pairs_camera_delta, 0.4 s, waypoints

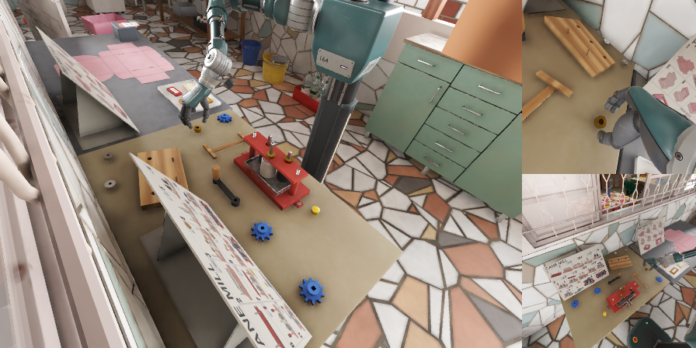R -239 -195 932, -11 71 70, -78 38 -50, 45, tips 15 17 125, 23 77 125, 6 77 125, -10 41 66, -21 39 59. Base. Camera 592, 11 -70 -71

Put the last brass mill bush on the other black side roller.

position x=-1 y=+13 z=+12 rotation rx=+0.8 ry=+0.1 rz=+0.8 grip=-11 thumb thumb_x=+0 thumb_y=+6 thumb_z=+0 index index_x=+0 index_y=-5 index_z=+0 middle middle_x=+0 middle_y=-5 middle_z=+0 ring ring_x=+0 ring_y=+0 ring_z=-1 little little_x=+0 little_y=+0 little_z=-1 | base forward=+0 left=+0 turn_left=+0.0
